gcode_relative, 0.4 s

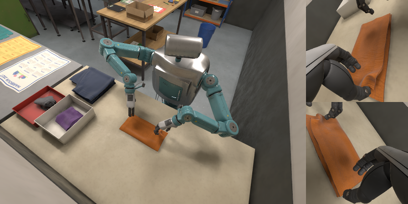R 495 -102 874, -1 3 -100, 84 54 0, 48, tips 15 15 124, 21 78 126, 4 78 126. L 496 139 859, 2 -2 -100, -73 68 -2, 47, tips 16 -18 124, 21 -78 125, 4 -80 125. Base. Camera 907 268 1684, -54 -29 -79, -55 83 7

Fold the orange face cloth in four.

T1 G91 G1 X0.0 Y0.0 Z0.0 A0.0 B0.0 C0.0 S47.9
T2 G91 G1 X8.1 Y-7.8 Z-9.7 A-0.5 B-0.3 C-1.3 S40.1
T2 M100 (thumb) 0.4 -5.6 0.1
T2 M100 (index) 0.0 4.7 -0.2
T2 M100 (middle) 0.0 1.8 0.3
